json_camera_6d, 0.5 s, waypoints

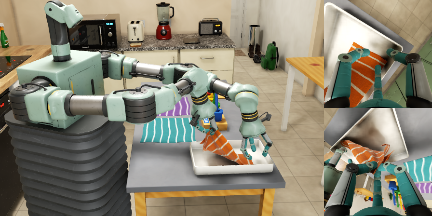R 186 91 1265, 30 79 53, -50 -34 80, 0, tips 0 -10 143, 2 4 141, -8 2 143. L 364 172 1260, 25 89 37, 85 -1 -53, 47, tips 0 31 147, 26 -15 147, -28 -16 147. Base. Camera 739, -3 -91 -41
{"right": {"position": [0.186, 0.091, 1.265], "rotation": [-0.814, 0.503, -0.289, -0.495, -0.342, 0.798], "gripper": 0.000, "thumb": [0.000, -0.010, 0.143], "index": [0.002, 0.004, 0.141], "middle": [-0.008, 0.002, 0.143]}, "left": {"position": [0.364, 0.172, 1.260], "rotation": [0.471, -0.447, 0.760, 0.847, -0.011, -0.531], "gripper": 0.047, "thumb": [0.000, 0.031, 0.147], "index": [0.026, -0.015, 0.147], "middle": [-0.028, -0.016, 0.147]}, "base": [0.000, 0.000, 0.000]}

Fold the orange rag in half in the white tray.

{"right": {"position": [0.180, 0.068, 1.273], "rotation": [-0.814, 0.515, -0.268, -0.496, -0.377, 0.782], "gripper": 0.026, "thumb": [0.000, 0.013, 0.128], "index": [-0.020, -0.012, 0.119], "middle": [0.021, -0.012, 0.118]}, "left": {"position": [0.353, 0.156, 1.246], "rotation": [0.475, -0.410, 0.779, 0.854, 0.003, -0.520], "gripper": 0.046, "thumb": [0.000, 0.031, 0.147], "index": [0.026, -0.015, 0.147], "middle": [-0.028, -0.016, 0.147]}, "base": [0.000, 0.000, 0.000]}
